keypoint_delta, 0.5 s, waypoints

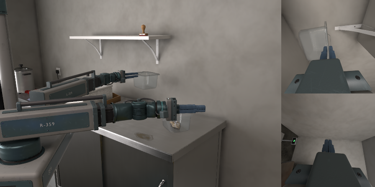R 228 290 914, 100 0 1, 0 -100 0, 0. L -36 295 1724, 83 1 56, 1 -100 0, 6. Camera 563, 0 24 97, 100 2 0

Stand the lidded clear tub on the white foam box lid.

R500500500500505500500495500 L402498533395504587396492587
